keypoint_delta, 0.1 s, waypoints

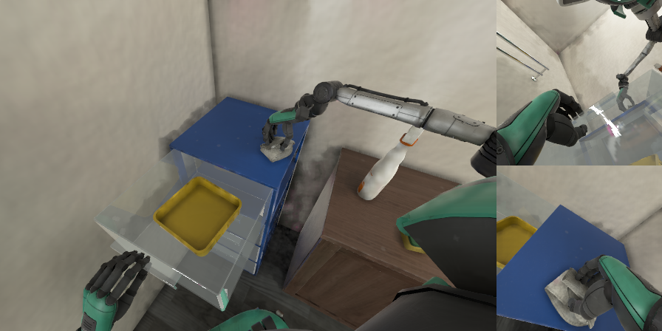R 106 411 491, -2 100 -8, -81 3 58, 36, tips 15 22 124, 21 72 126, 4 73 125, -13 73 122, -27 75 110. L -208 477 140, 43 13 89, -6 99 -12, 16, tips 15 -37 124, 21 -68 125, 4 -69 125, -13 -69 122, -27 -67 109. Base. Head -25 41. Camera 656, 3 72 69, 100 -4 0

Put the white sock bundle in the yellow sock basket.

R500504498491500507509500493t500506500i500494500m500495500r500494500l500496500 L501499499499488502497517498t506461476i499522493m501512496r501506499l501504500 B500500500 E501500
